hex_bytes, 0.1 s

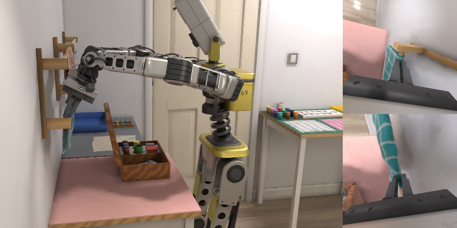R -392 336 1442, -42 87 -26, -86 -47 -19, 12. L -352 335 1256, -46 88 -8, -86 -47 -19, 5. Base. Camera 716, 0 25 97, 100 -2 0

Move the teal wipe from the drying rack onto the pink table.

800800800800800800EA78017F6801800800800FA7800800800
